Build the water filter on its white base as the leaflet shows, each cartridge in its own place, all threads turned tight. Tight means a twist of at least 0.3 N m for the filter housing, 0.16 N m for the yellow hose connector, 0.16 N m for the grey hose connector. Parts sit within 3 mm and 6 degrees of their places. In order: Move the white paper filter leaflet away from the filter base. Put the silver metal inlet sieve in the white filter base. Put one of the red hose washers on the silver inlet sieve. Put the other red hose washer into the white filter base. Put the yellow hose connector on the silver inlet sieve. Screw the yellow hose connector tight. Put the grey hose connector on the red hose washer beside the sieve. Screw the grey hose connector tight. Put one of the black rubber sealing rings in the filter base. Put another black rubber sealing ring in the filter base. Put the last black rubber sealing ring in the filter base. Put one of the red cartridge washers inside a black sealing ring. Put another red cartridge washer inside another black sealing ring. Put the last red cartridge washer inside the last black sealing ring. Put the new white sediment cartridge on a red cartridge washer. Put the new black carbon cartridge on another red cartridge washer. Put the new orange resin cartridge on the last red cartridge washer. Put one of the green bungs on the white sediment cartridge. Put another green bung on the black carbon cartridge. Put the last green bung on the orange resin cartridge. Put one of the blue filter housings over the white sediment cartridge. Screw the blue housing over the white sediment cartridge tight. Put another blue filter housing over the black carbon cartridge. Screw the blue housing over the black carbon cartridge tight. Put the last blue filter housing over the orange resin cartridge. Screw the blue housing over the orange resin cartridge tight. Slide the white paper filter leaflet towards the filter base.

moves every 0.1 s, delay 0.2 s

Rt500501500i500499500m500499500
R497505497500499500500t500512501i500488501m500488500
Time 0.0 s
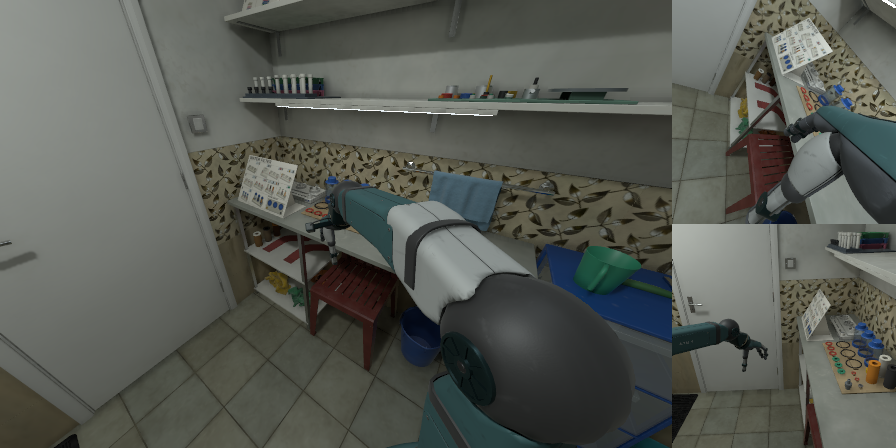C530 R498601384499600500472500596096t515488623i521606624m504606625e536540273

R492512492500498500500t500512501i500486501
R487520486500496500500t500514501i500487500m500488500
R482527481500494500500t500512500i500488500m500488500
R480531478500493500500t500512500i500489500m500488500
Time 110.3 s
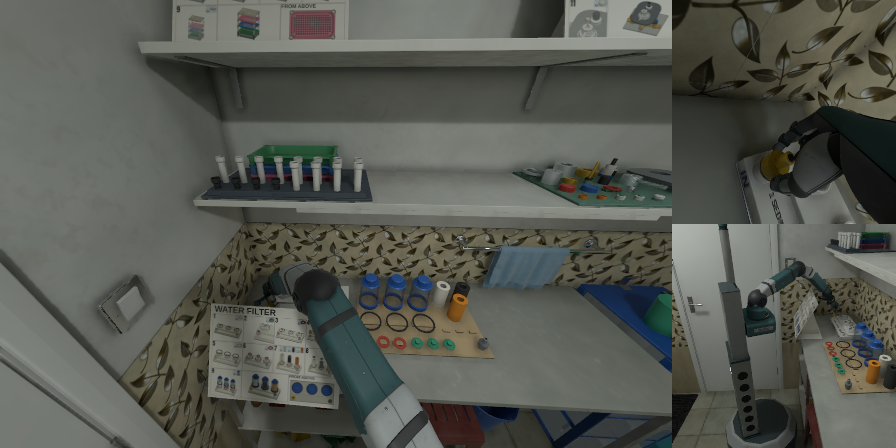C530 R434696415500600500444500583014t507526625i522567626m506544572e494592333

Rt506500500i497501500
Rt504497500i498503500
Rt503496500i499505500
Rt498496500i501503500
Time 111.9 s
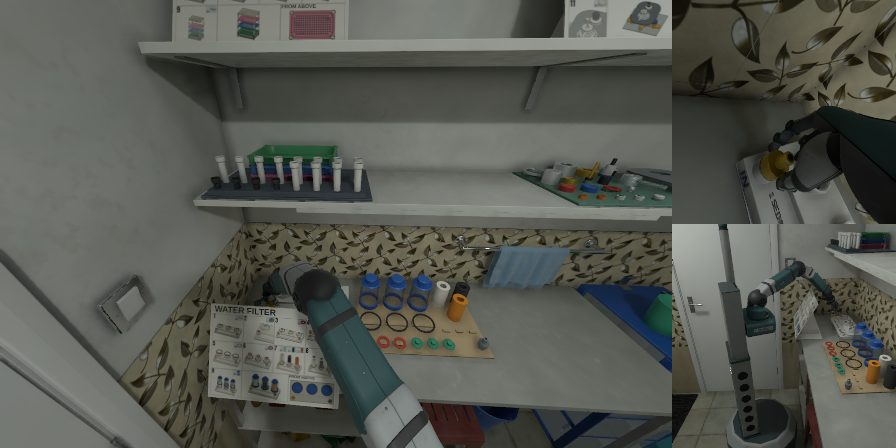C530 R434695415500600500444500583007t499531624i530563626m506544572e494592333

Rt513504499i491496498
Rt513505498i492495498
Rt511507498i493493498
Rt509508498
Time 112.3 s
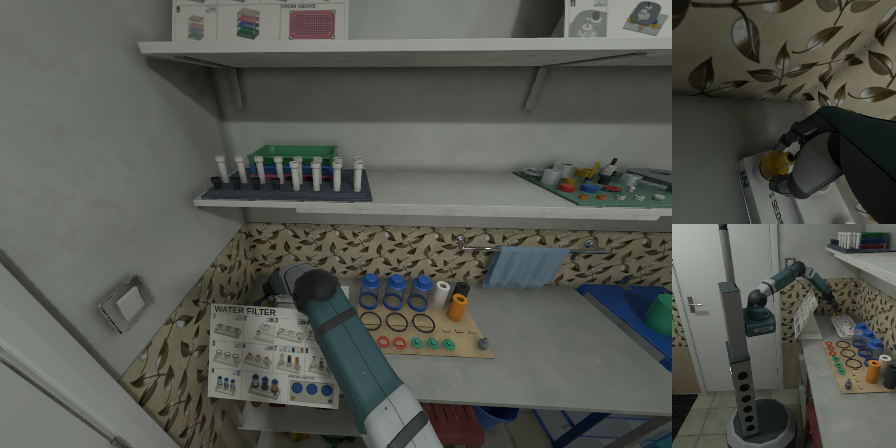C530 R434696415500600500444500583015t508526624i521568626m506544572e494592333

Rt505499500i498502500
Rt503496500i499505500
Rt501495500
Rt493497500i505502500
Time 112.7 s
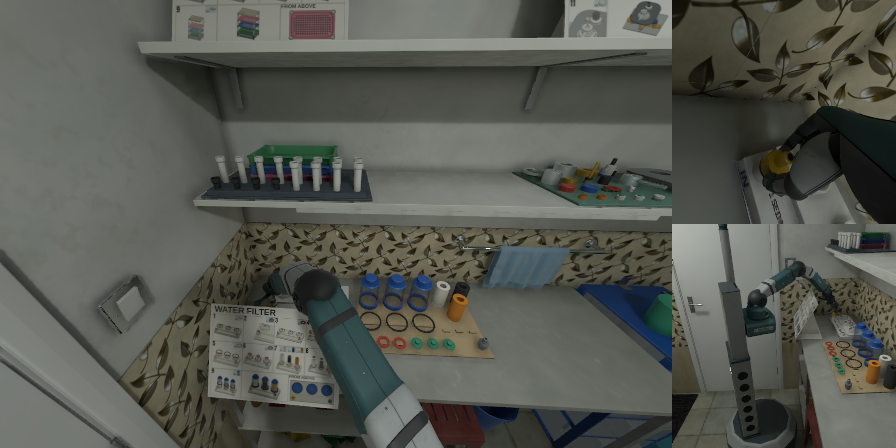C530 R434696415500600500444500583018t516524624i515570625m506544572e494592333

Rt485502500i514498500
Rt481507500i518493500
Rt486510500i514491500
Rt494509500i505491500
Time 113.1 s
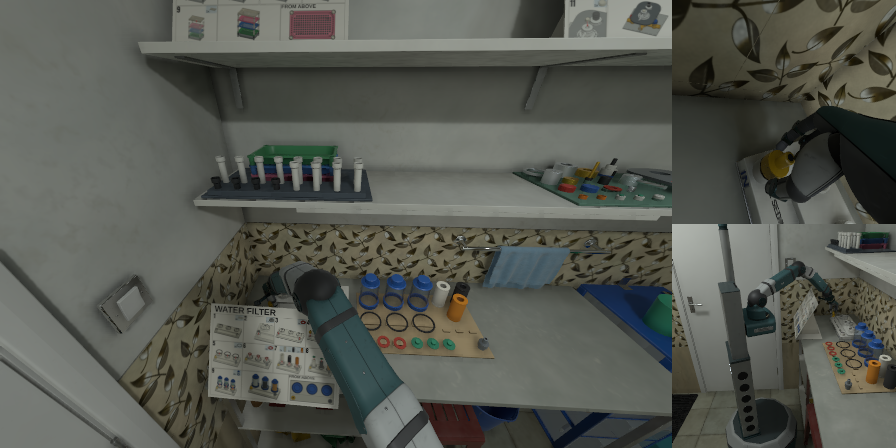C530 R434696415500600500444500583021t506522624i525572626m506544572e494592333

Rt502509500i498491499
Rt506509499i494491498
Rt507505500
Rt507504500i495495499
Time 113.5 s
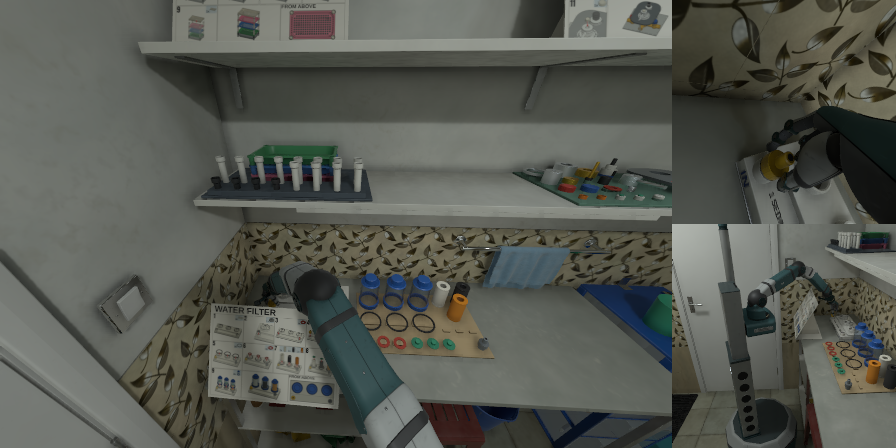C530 R434696415500600500444500583006t498532625i533561625m506544572e494592333

Rt508503500i495496499
Rt510502499i494497498
Rt511502499i492497498
R501500500t512503499i491497498
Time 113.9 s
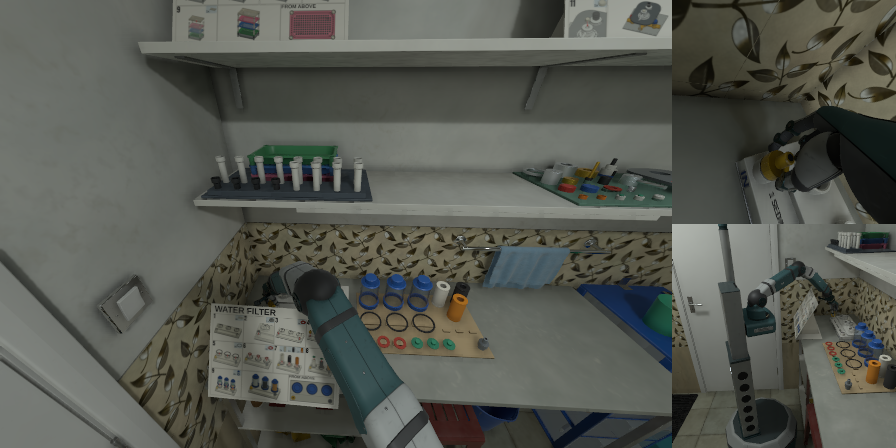C530 R434696415500600500444500583008t500530624i529563626m506544572e494592333

Rt512505498i491496498
Rt512506498i493494498
Rt510507498i495493498
Rt506499500i497501500
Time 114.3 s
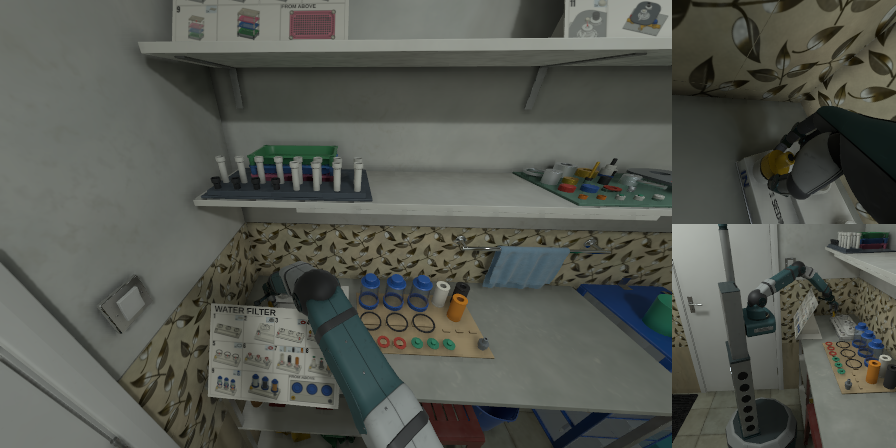C530 R434696415500600500444500583016t510525624i519569626m506544572e494592333

Rt503497500i498503500
Rt502496500i499504500
Rt496496500i502503500
Rt488499500i511500500
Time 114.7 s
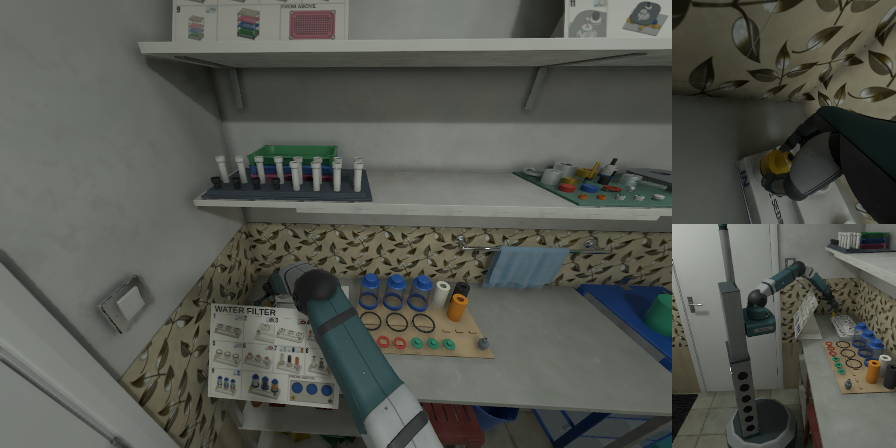C530 R434696415500600500444500583020t517523624i514571625m506544572e494592334

R500500500t482505500i517495500
Rt482509500i517492500
Rt490510500i509491500
Rt499510499i500491499
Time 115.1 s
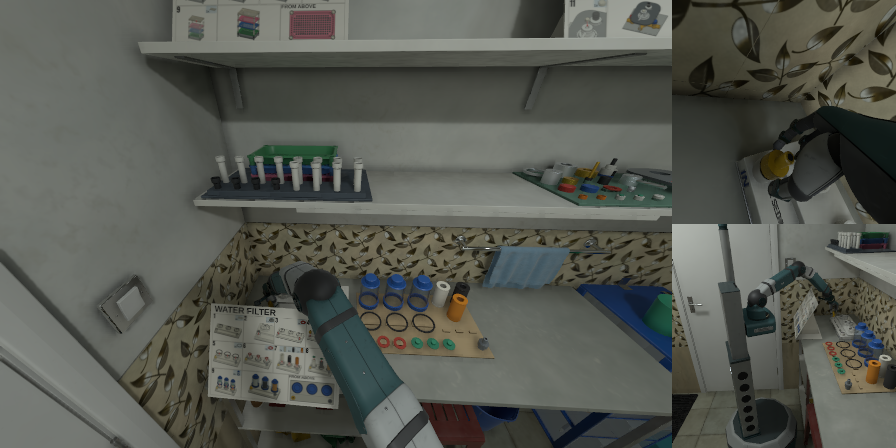C530 R434696415500600500444500583019t502523625i529570626m506544572e494592334

Rt506510499i495491498
Rt507508499i494492498
Rt507504500i495495499
Rt507501500i495496499
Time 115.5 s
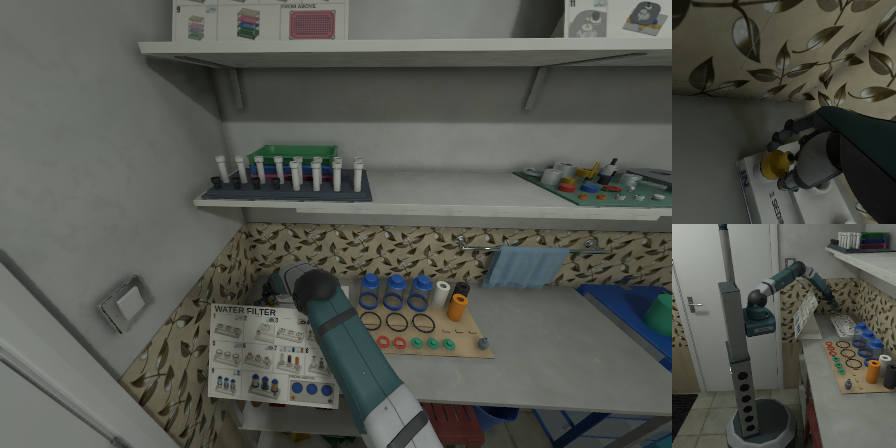C530 R434696415500600500444500583004t498534624i532561625m506544572e494592333

Rt508501500i494497498
Rt510501499i493497498
Rt511502499i491497498
Rt512503498i491496498
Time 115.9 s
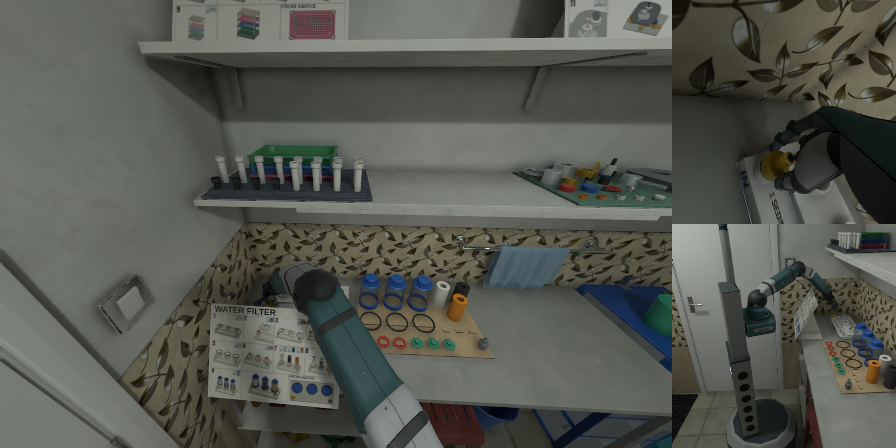C530 R434696415500600500444500583009t502530624i528564625m506544572e494592333

Rt512505498i492494498
Rt510507498i494493498
Rt508508499i497492499
Rt504498500i498502500
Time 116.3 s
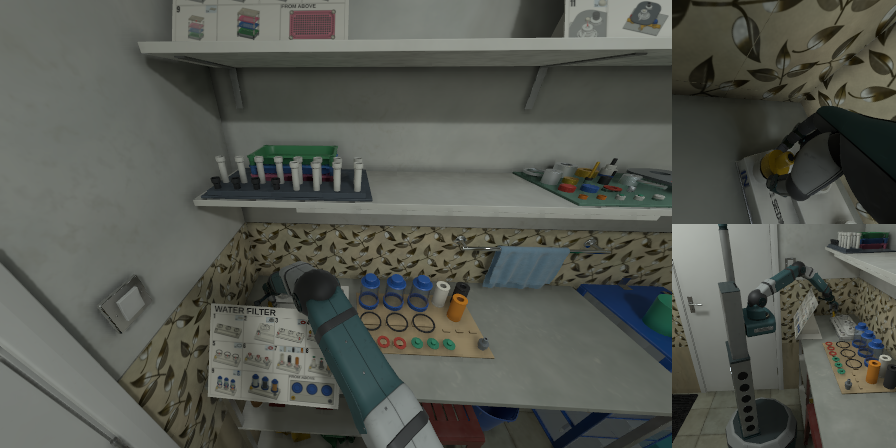C530 R434696415500600500444500583016t512525624i517569625m506544572e494592333

Rt503495500i499505500
R500500500t500495500i501504500
Rt492498500i508502500
Rt484503500i515497500
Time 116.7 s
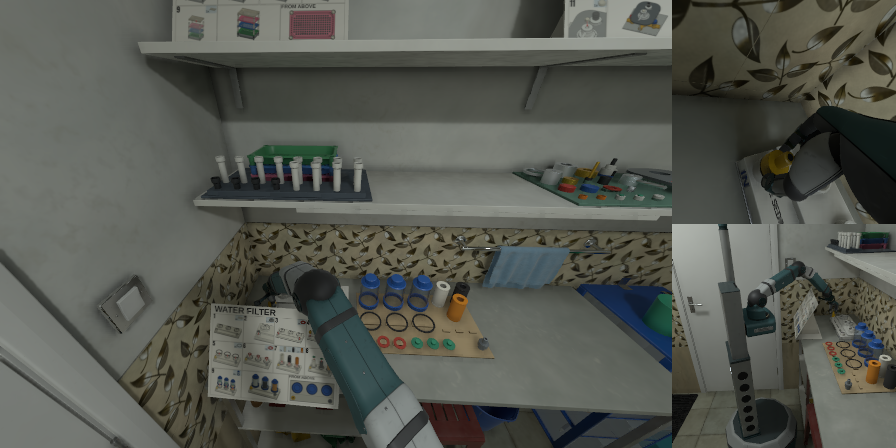C530 R434696415500600500444500583021t517522624i514572625m506544572e494592334

Rt481508500i518492500
Rt486509500i512491500
Rt495509500i503491499
Rt504510500i497491499
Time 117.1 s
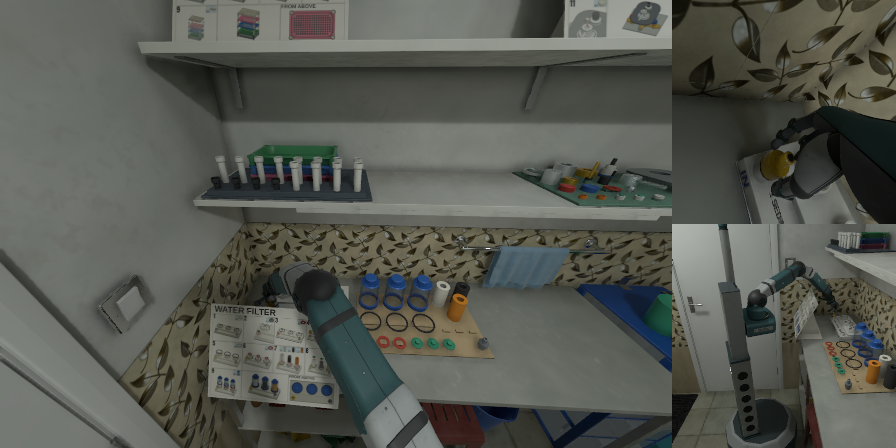C530 R434696415500600500444500583016t499525625i532568626m506544572e494592334

Rt507510499i494491498
Rt507505500i495494499
Rt507503500i495496499
Rt508502499i494496498
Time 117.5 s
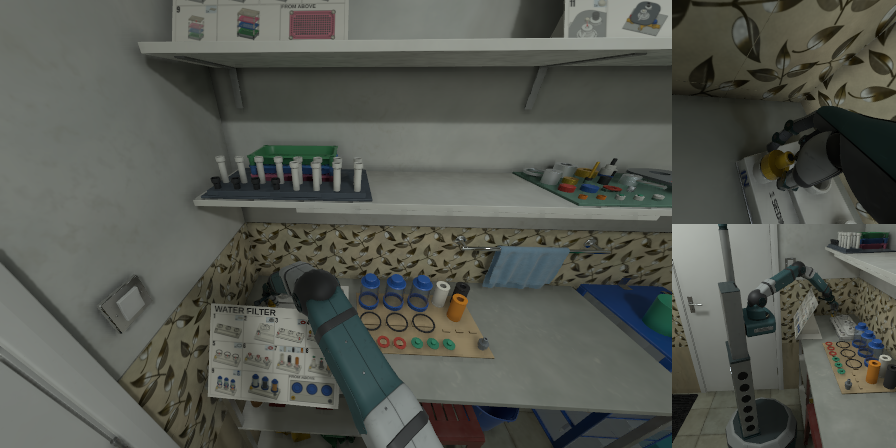C530 R434696415500600500445500583005t498533624i532561625m506544572e494592334

Rt510502499i493497498
Rt512503499i492497498
Rt513504499i492496498
Rt513505498i492495498
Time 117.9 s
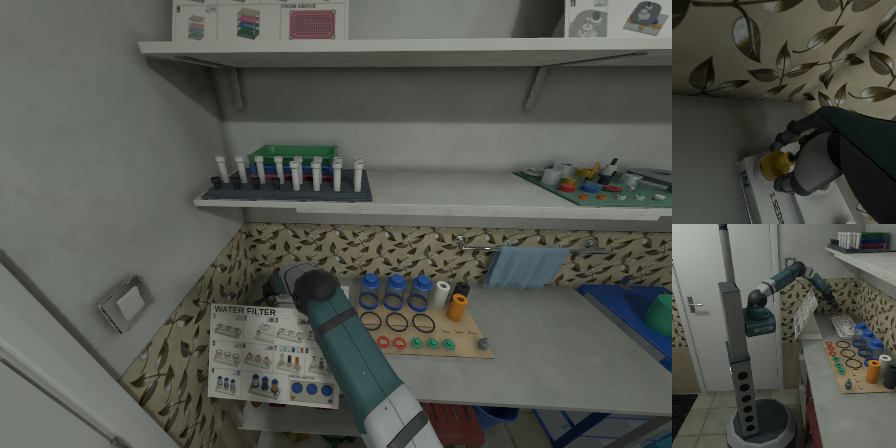C530 R434696415500600500444500583011t502528624i527565625m506544572e494592333

Rt512507498i493494498
Rt510508498
Rt505499500i497501500
Rt503496500i498504500
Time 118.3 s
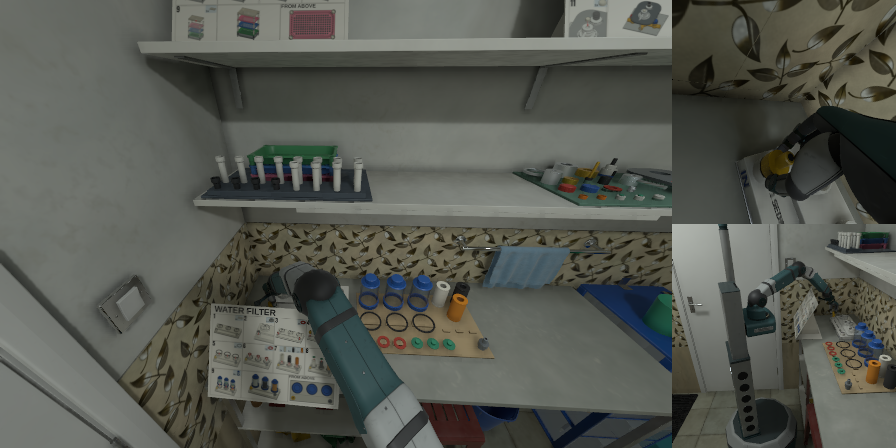C530 R434696415500600500444500583017t513525624i516569625m506544572e494592333

Rt502496500i499504500
Rt495497500i504503500
Rt486501500i512499500
Rt481506500i518494500
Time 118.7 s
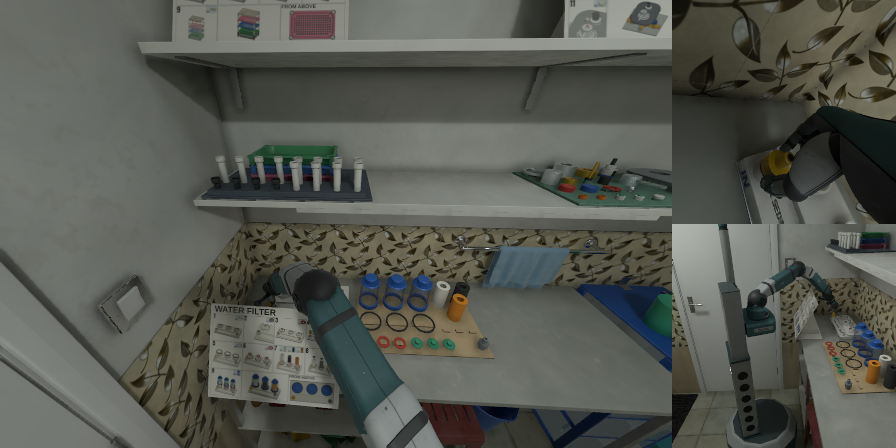C530 R434696415500600500444500583022t517521624i514573625m506544572e494592334

Rt483509500i515492500
Rt492509500i507491500
Rt501510499i499491499
Rt507510499i495491498
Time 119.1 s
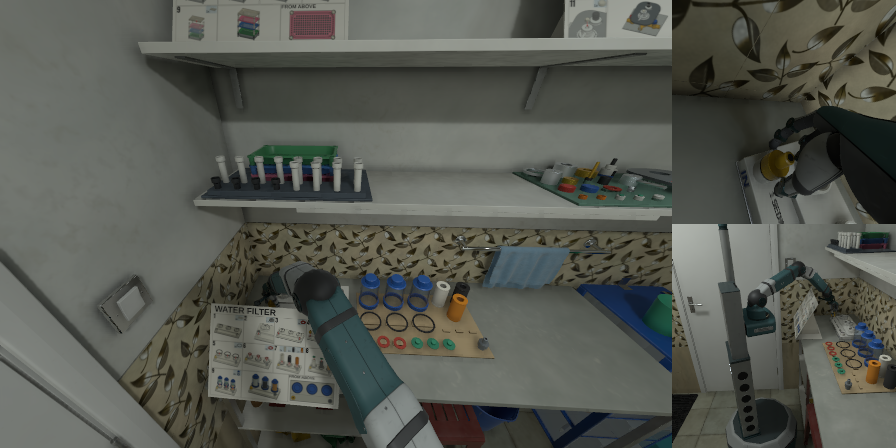C530 R434696415500600500444500583014t496526625i533567626m506544572e494592334

Rt508506500i495494499
Rt507503500
Rt508503500i495496499
Rt509502499i493496498
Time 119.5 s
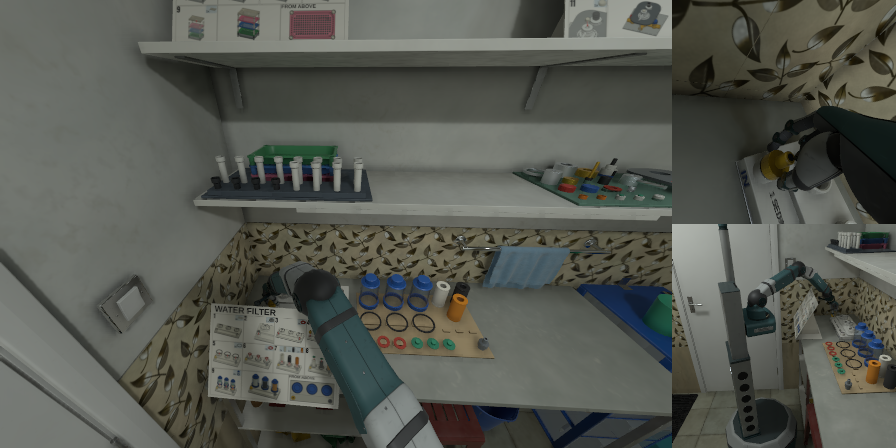C530 R434696415500600500444500583005t498533624i532562625m506544572e494592334

Rt511502499i492497498
Rt512503499i491497498
Rt513504499i492496498
Rt512506498i492494498
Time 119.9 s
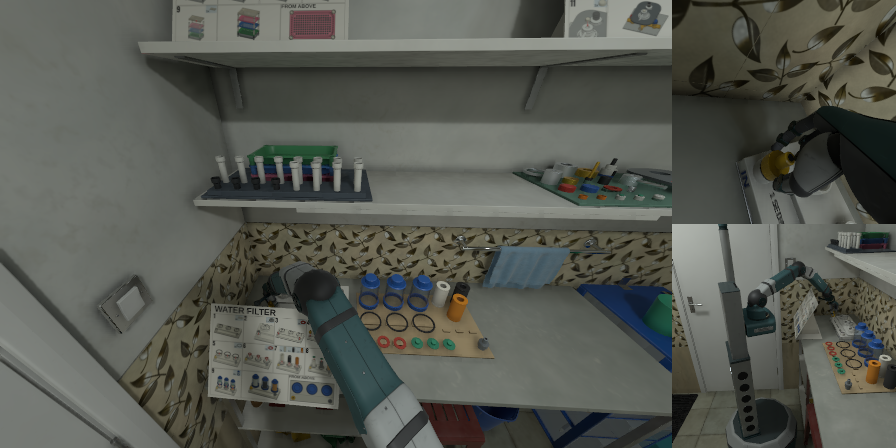C530 R434696415500600500444500583012t504528624i525566626m506544572e494592333

Rt510507498
Rt506500500i496501500
Rt504497500i499503500
Rt503496500i499505500
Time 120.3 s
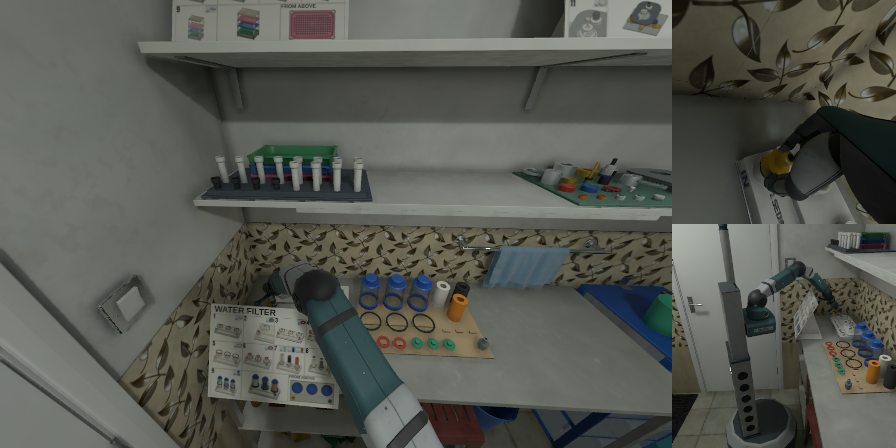C530 R434696415500600500444500583017t514525624i515569625m506544572e494592333

Rt498496500i501503500
Rt490499500i509501500
Rt482504500i516496500
Rt482509500i518492500
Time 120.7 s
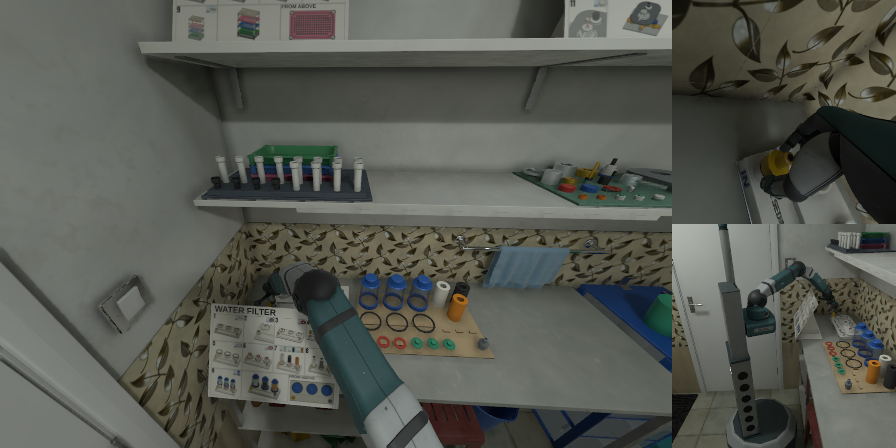C530 R434696415500600500444500583023t516520624i515573626m506544572e494592334

Rt489509500i511491500
Rt498509499i502491499
Rt505510499i496491498
Rt507509499i494491498
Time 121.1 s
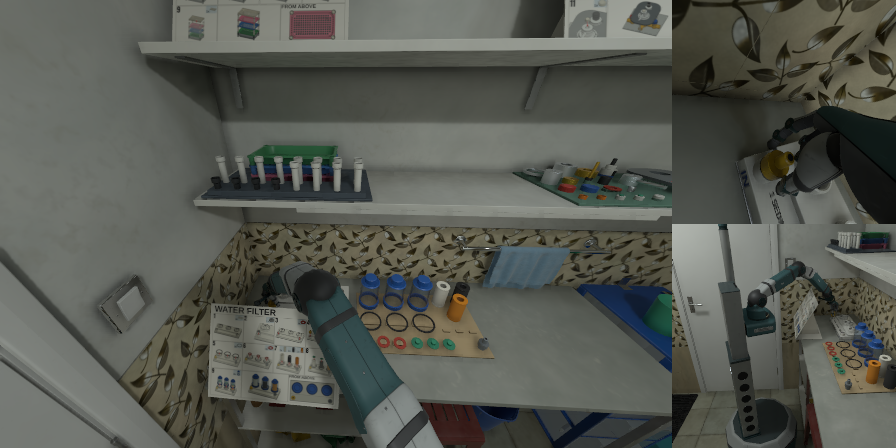C530 R434696415500600500444500583011t496528625i534565626m506544572e494592334

Rt507504500i495495499
R500500500t507503500i495496499
Rt508503500i494496499
Rt510503499i493497498
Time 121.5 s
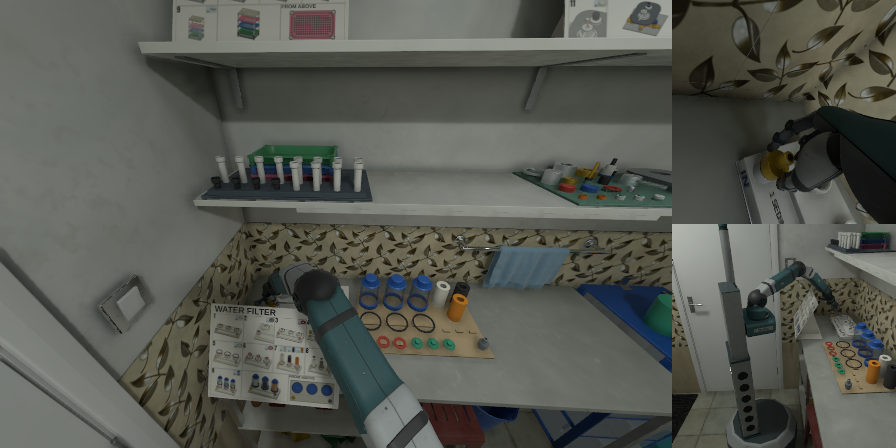C530 R434696415500600500445500583006t499532624i531562625m506544572e494592334

Rt512503499i492497498
Rt513504499i491496498
R501500500t513505498i491495498
Rt511507498i493493498
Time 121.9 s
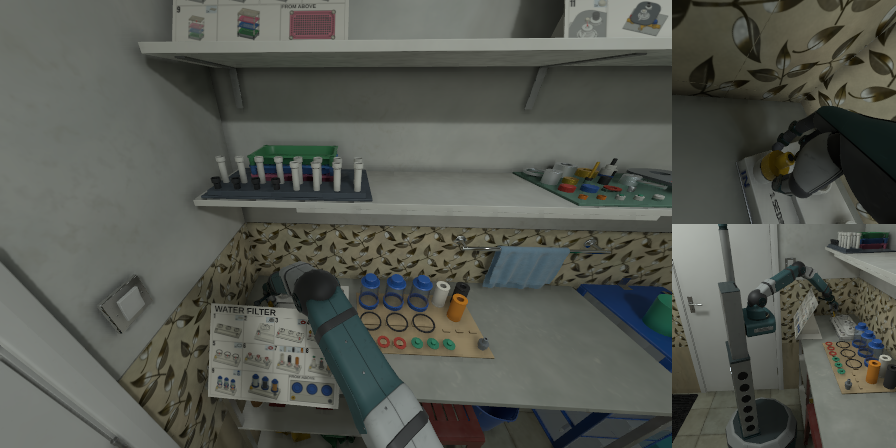C530 R434696415500600500444500583014t505527624i524567626m506544572e494592333

Rt509508498
Rt504498500i498502500
Rt503495500i499505500
Rt500495500
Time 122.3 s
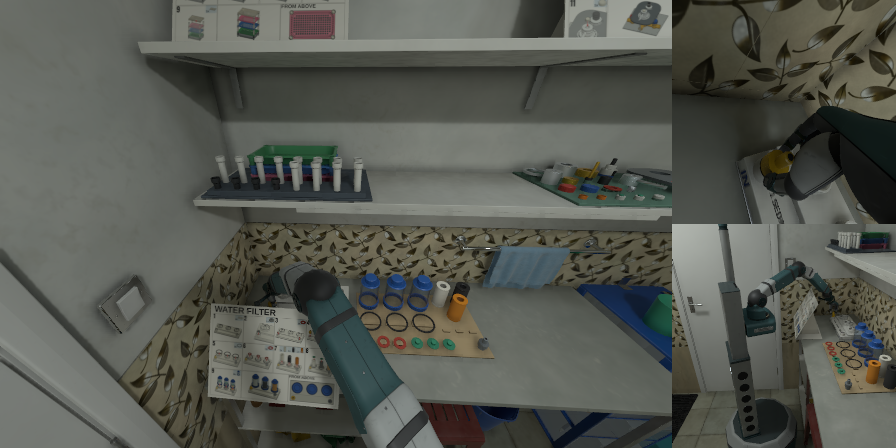C530 R434696415500600500444500583017t516525624i515569625m506544572e494592334

Rt493497500i506502500
Rt485502500i514498500
Rt481507500i518493500
Rt486510500i514491500
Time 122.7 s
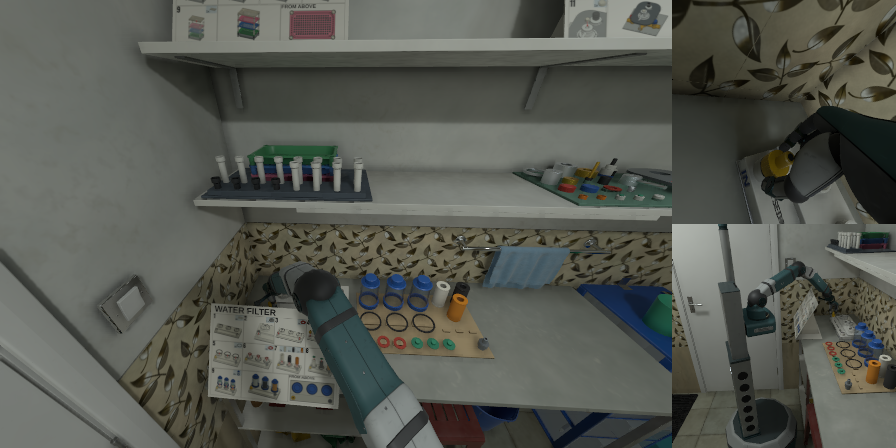C530 R434696415500600500444500583024t513520624i518573625m506544572e494592334

Rt494510500i505491500
Rt503510500i498491499
Rt506509499i494491498
Rt507505500
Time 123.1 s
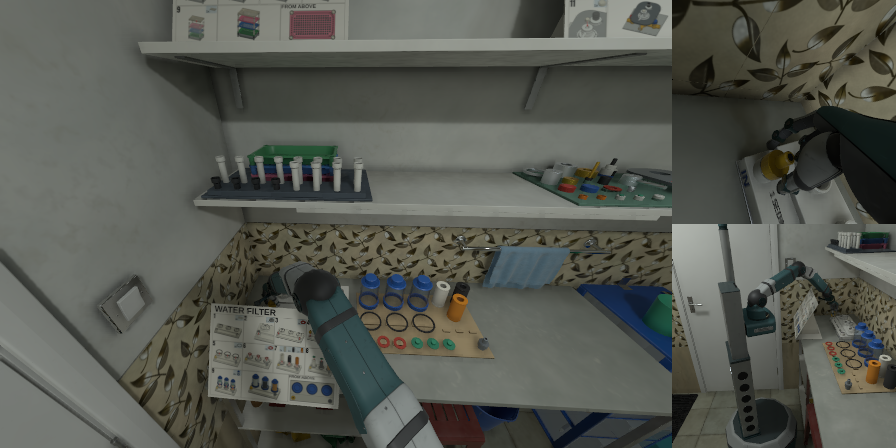C530 R434696415500600500444500583008t496530624i534563626m506544572e494592334

R500500500t507503500i495495499
Rt508503500i494496499
Rt509502499i493497498
Rt511502499i492497498
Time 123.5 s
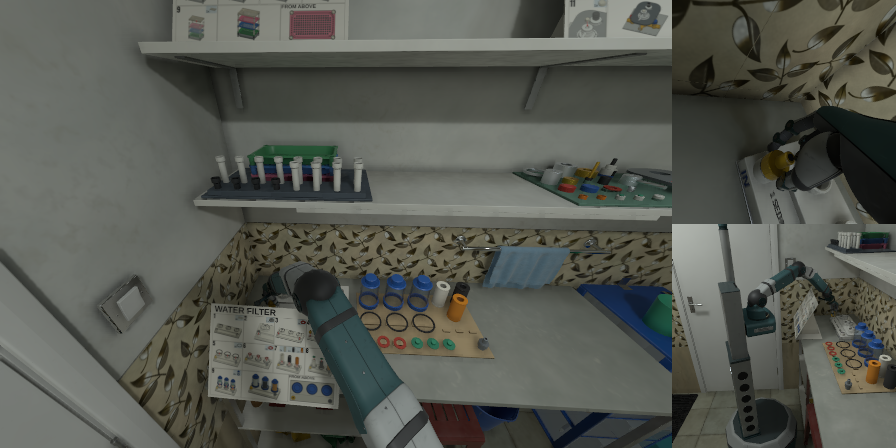C530 R434696415500600500444500583007t499532624i531562626m506544572e494592334

Rt513503499i492496498
Rt513505498i492495498
Rt512506498i493494498
Rt510508498
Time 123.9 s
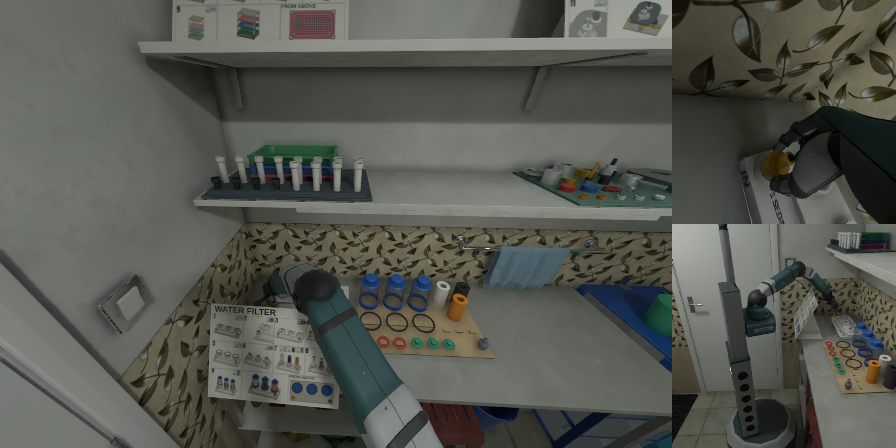C530 R434696415500600500444500583015t507526624i522567626m506544572e493592333

Rt506500500i497501500
Rt503497500i498504500
Rt502495500i499504500
Rt496496500i502503500
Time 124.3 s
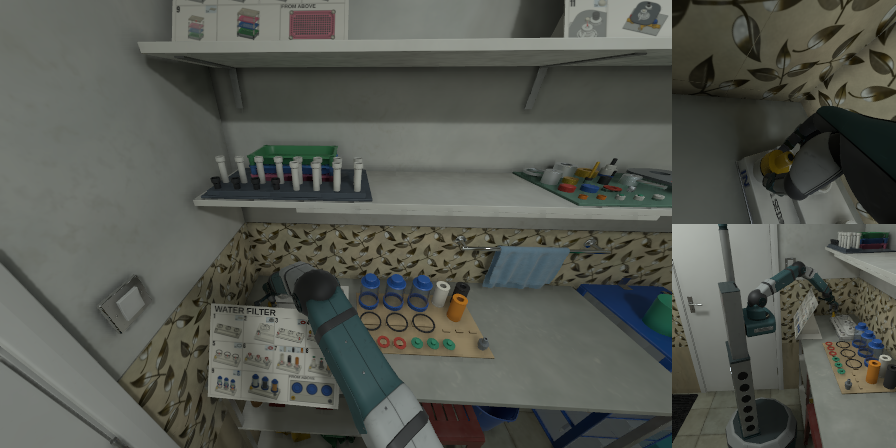C530 R434696415500600500444500583018t516524624i515570626m506544572e493592334

Rt488500500i510500500
Rt482505500i517495500
Rt483509500i517491500
Rt490509500i509491500
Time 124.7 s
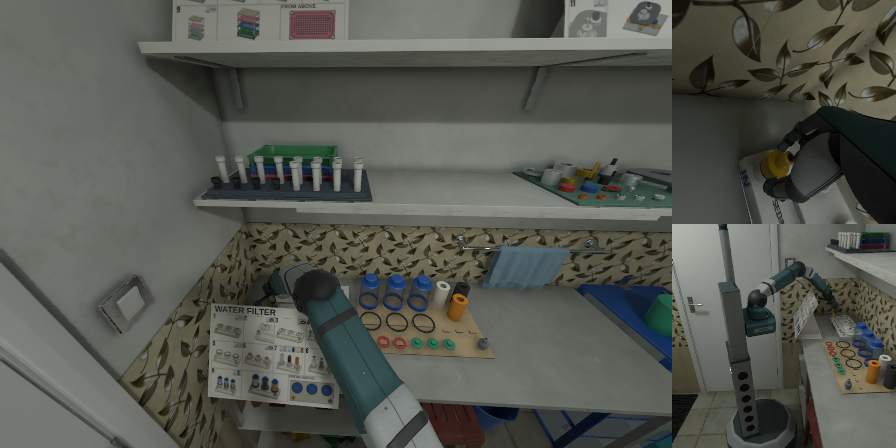C530 R434696415500600500444500583023t509521624i522573626m506544572e494592334

Rt499510500i500491499
Rt506510499i495491498
Rt507509499i494492498
Rt507504500i495495499
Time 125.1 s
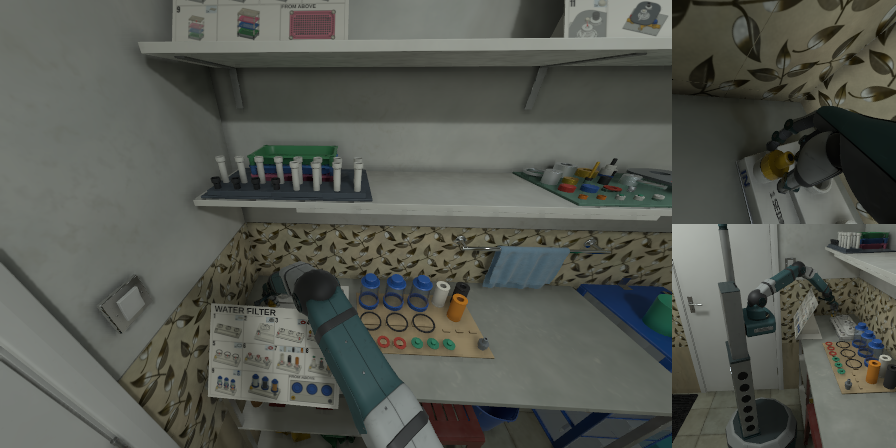C530 R434696415500600500444500583006t497532625i533562625m506544572e494592334

Rt507502500i495496499
Rt509501499i494497498
Rt511502499i493497498
Rt511502499i492497498
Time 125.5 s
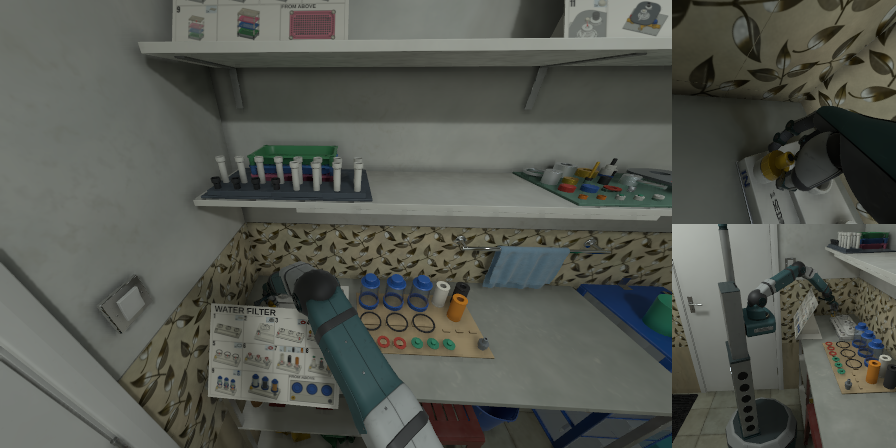C530 R434696415500600500444500583007t500532624i530563626m506544572e494592334

Rt512503499i491496498
Rt511504498i491494498
Rt510506498
Rt508507498
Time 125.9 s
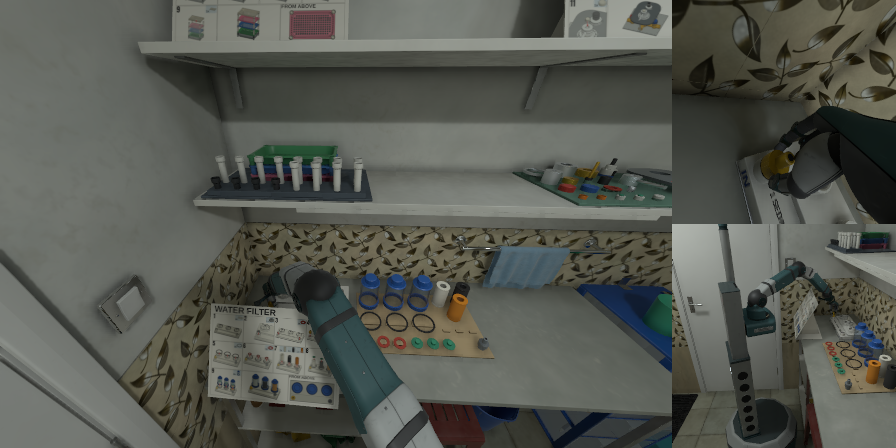C530 R434696415500600500444500583015t510526624i520568625m506544572e494592334

Rt504498500i499502500
Rt503495500i499505500
Rt499495500i500504500
Rt491498500i507502500
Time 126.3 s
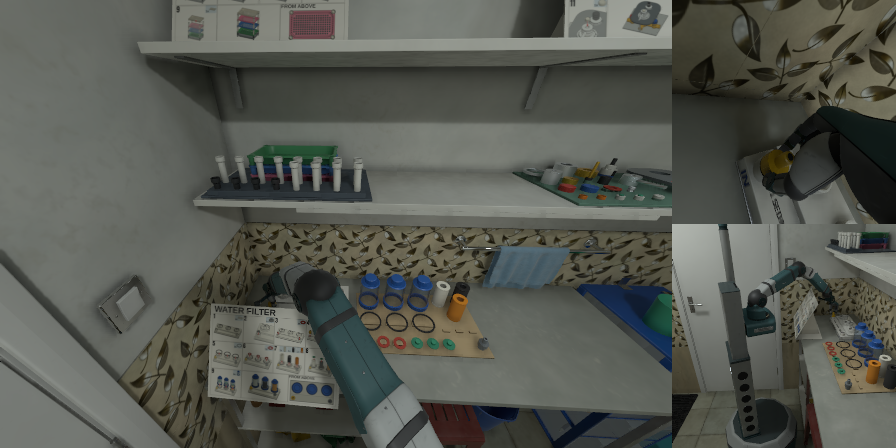C530 R434696415500600500444500583018t517524624i515570625m506544572e493592334

Rt483503500i514497500
Rt481508500i517492500
Rt487509500i512491500
Rt496509500i504492500
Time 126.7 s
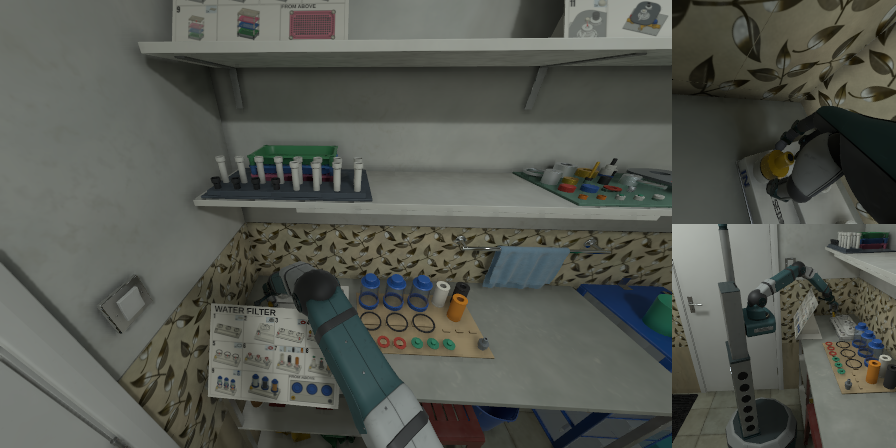C530 R434696415500600500444500583021t504522624i526571626m506544572e494592334

Rt504510500i497491499
Rt507509499i495491498
Rt507505500i495494499
Rt507503500i495495499
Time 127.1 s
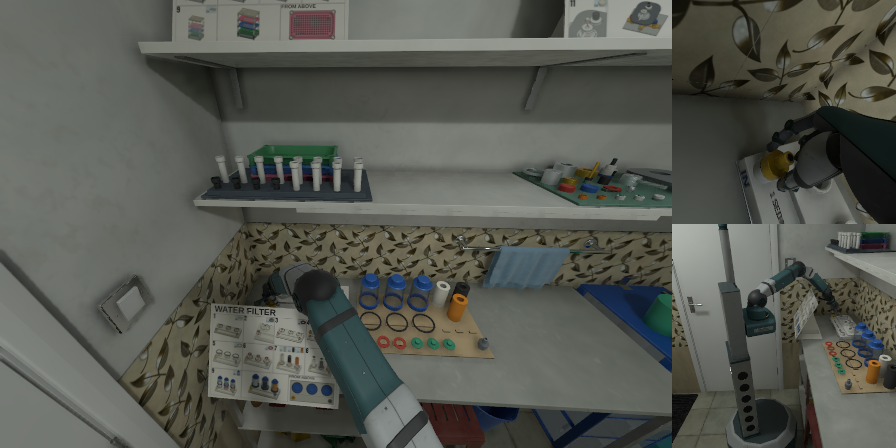C530 R434696415500600500444500583005t498532624i532561625m506544572e494592334

R500500500t508503500i494496498
Rt510502499i493497498
Rt511503499i492497498
R501500500t513504498i492496498
